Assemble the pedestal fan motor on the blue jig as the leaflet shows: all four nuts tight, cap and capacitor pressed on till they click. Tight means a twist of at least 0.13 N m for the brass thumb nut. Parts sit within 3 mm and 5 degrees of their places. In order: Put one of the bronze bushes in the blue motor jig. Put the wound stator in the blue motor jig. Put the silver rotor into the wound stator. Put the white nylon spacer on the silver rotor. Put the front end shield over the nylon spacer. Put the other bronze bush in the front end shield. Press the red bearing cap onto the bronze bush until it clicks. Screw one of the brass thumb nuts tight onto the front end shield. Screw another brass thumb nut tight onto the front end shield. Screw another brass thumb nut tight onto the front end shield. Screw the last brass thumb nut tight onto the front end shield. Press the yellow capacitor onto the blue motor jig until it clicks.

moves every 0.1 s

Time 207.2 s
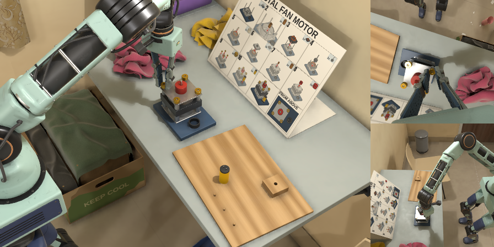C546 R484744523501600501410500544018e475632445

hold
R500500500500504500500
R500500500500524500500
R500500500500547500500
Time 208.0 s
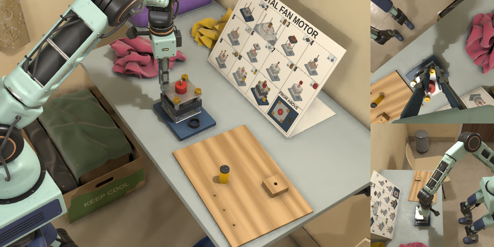C546 R484744523501600501491499600018e468626450

R500500500500559500500
R500500500500559500500
R500500500500559500500
R500500501500558500500
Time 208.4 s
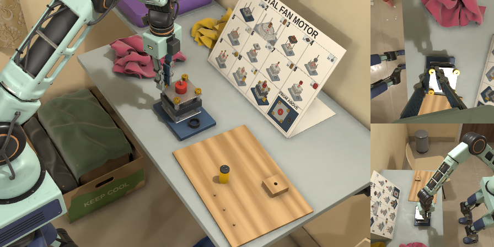C546 R484744522500600501572499569018e461622455

R500500501499558500500
R500500501499559500500
R500500501500559500500e488496509
R500500500500558500500
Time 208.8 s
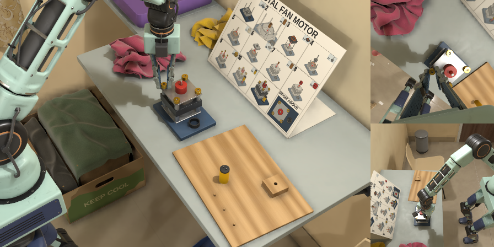C546 R484744522500600500599500487018e454620460

R500500501500559500500
R500500501500558500500
R500500501500558500500
R500500500500559500500
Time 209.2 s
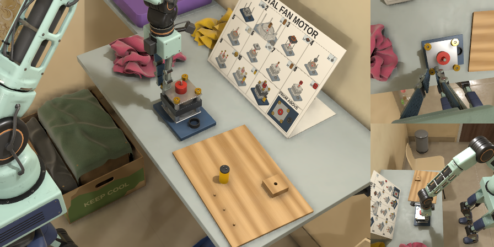C546 R484744522500600500553500415018e448619464

R500500500500559499500
R500500500500559499500
R500500500500559500500
R500500500500558500500
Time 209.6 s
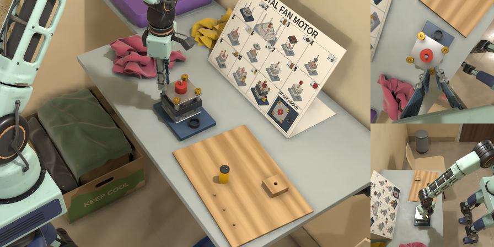C546 R484744522500600500466500406018e441618469

R500500500499558500500
R500500500499559500500
R500500500500559500500
R500500500500559500500
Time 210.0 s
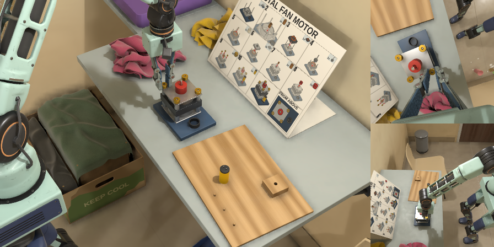C546 R484744522500600500406500467018e435620475

R500500500499559500500
R500500500499559500500
R500500500499559500500
R500500500500554500500e481509515
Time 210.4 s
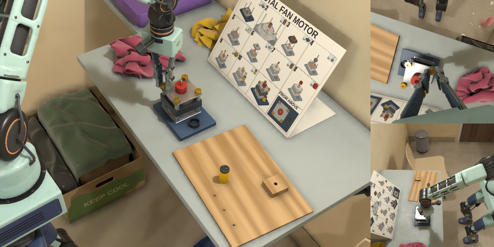C546 R485744522500600500415500553018e428622480

R500500500500533499500
R500499500499512499500
hold
R500499500500500500500
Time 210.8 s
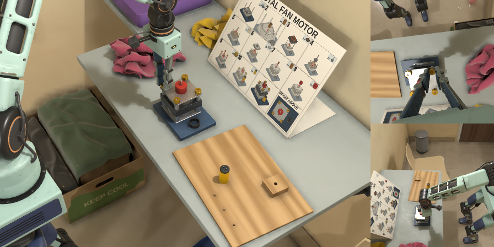C546 R485744522500600499435501576018e424624483

hold
R500499500500500500510
R500499500500499500509
hold
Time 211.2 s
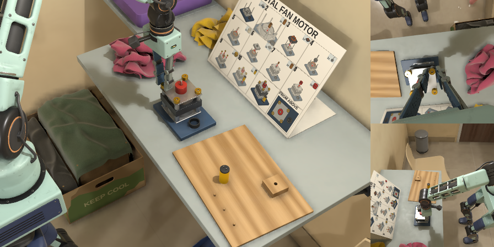C546 R485744522501600500434501575027e424624483

R500501500500500500500
R500501500500497500500
R500500500500480500500
R500500500500461500500
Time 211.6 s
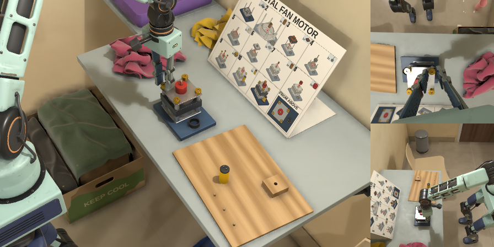C546 R485744522501600500420501560027e425624482

R500500499500449500500
R499500500500443500500
R499500500500441500500
R500500500500441500500
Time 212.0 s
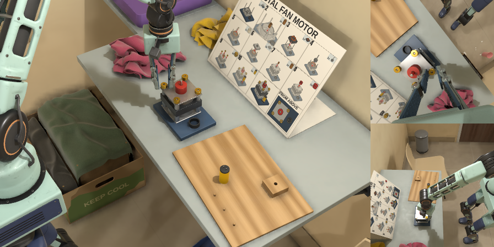C546 R484744522501600500402501479027e431621477

R501500500500441500500
R500500499500442501500
R500500499500441501500
R500499500500442500500
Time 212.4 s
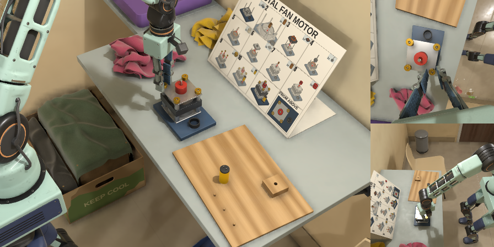C546 R484744522500600500455500411027e438619472

R500499500500442500500
R500500500500441500500
R501501500500441500500
R500501500500441500500
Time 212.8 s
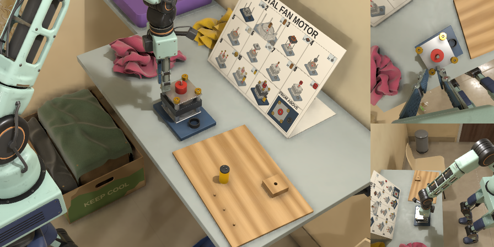C546 R484744522501600500541500409027e444618467

R500500500500441501500
R500500500500441501500
R501500500500442500500
R500500500500441500500
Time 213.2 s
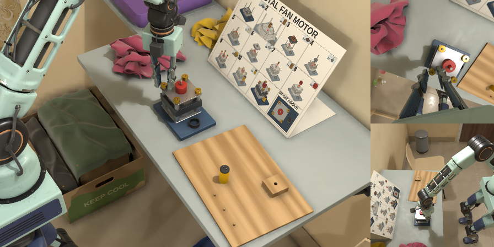C546 R484744522500600500597500475027e451619462

R500500500500441500500
R500500500500441500500
R500500500500441500500
R500500500500442500500
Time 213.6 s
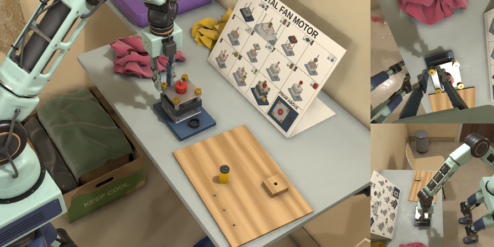C546 R484744523501600500580499560027e457621458

R500500500500442500500
R499500500500442500500
R500501500500441500500
R500500500500441500500
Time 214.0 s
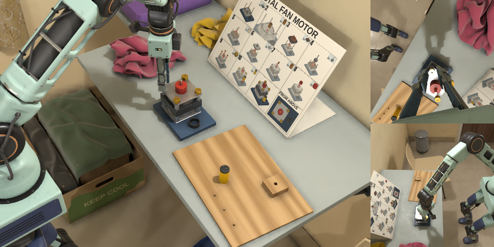C546 R484744523501600500503500600027e464623453

R500500500500442500500
R500500500500442500500
R500501500500445501500
R500500501500450501500
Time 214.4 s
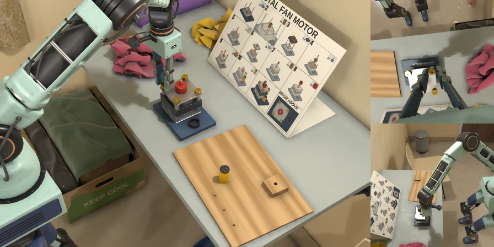C546 R484744523500600501427500569027e471628448

R500500500500464500500
R500500500500479500473
R500500500500490500500
R500500500
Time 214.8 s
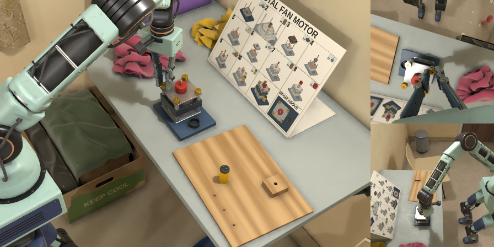C546 R484744523500600501411500545018e473630446

hold
hold
hold
R500500500500504500500
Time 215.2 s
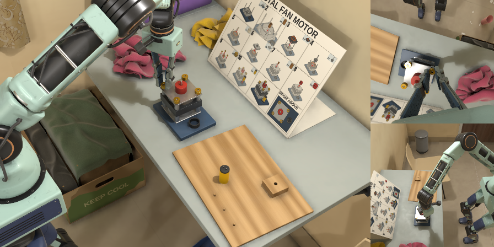C546 R484744523500600501411500546018e473630446

R500500500500524500500
R500500500500547500500
R500500500500557500500
R499500500500559500500
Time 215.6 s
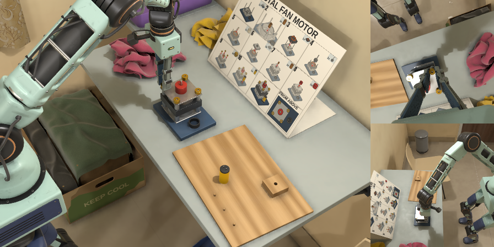C546 R484744523500600501461499592018e469626449

R499500500500559500500e486492510
R499500500500558500500
R499500500500559500500
R499500501499559500500
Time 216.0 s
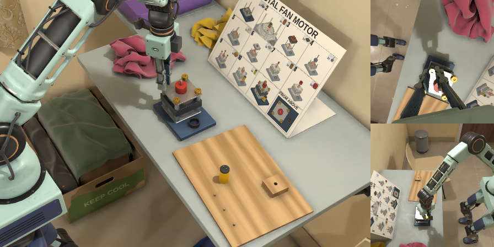C546 R484744522500600501547499588018e462623453

R499500501499558500500
R500500501500559500500
R500500501500559500500
R500500501500559500500
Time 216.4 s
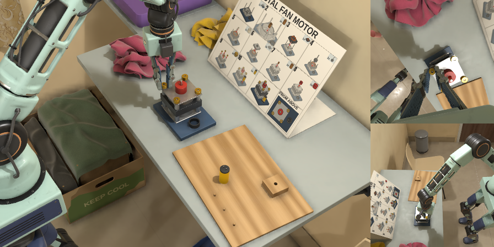C546 R484744522500600500598500519018e456620459

R500500501500559500500
R500500501500558500500
R500500501500558500500
R500500501500559500500
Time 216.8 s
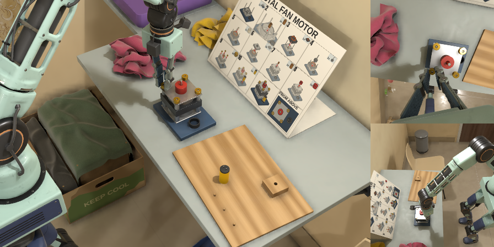C546 R484744522500600500576500436018e449619463

R500500501500559500500
R501500501500559499500
R501500501499559499500
R501500501500558500500
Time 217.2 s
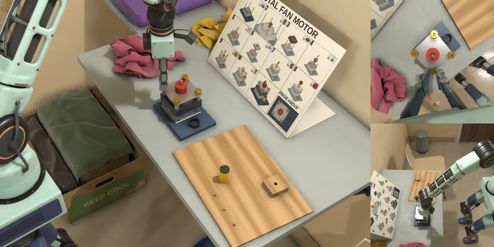C546 R484744522500600500498500400018e442619469

R501500500500559500500
R501500500500559500500
R501500500499558499500
R500500500499559499500
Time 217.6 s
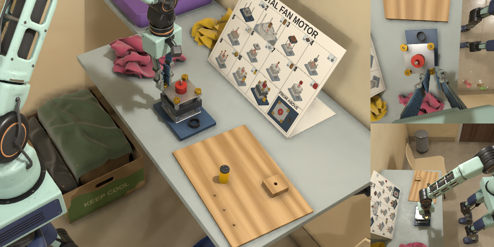C546 R484744522500600500421500439018e436620474

R500500500500559500500
R500500500500559500500
R500500500499559500500
R500500500499558500500
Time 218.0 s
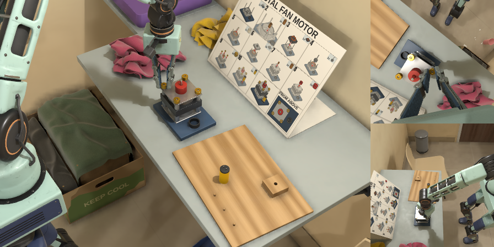C546 R485744522500600500403500524018e430622479

R500500500500559500500
R500500500500554499500
R500500500499533499500
R499500500499511500500e494504506
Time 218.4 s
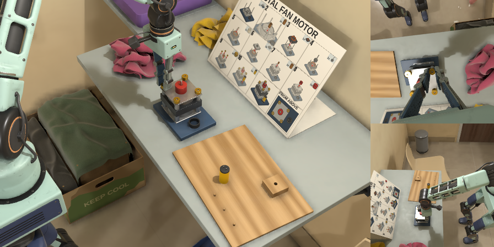C546 R485744522501600500436501577018e424625483

R499500500500502500500
hold
hold
R500500500500500500510
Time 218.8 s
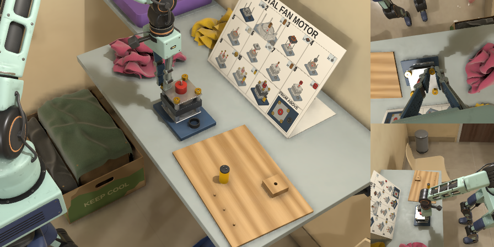C546 R485744522501600500436501577018e423625484

hold
R500500500
hold
R500500500500497500500
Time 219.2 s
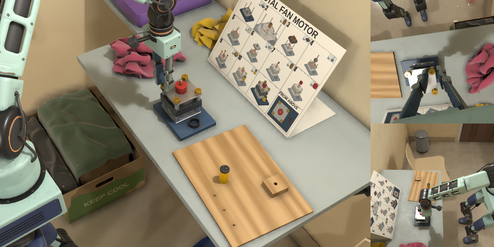C546 R484744522501600500436501577028e423625484

R500500500500482500500
R500500500500464500500
R500500499500451500500
R500500499500444500500
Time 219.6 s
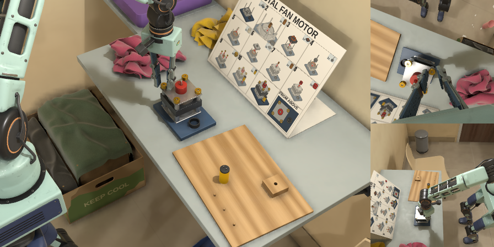C546 R484744522501600500404501529028e426623481

R500500500500442500500
R500500500500442500500
R500500500500441500500
R500500500500442500500
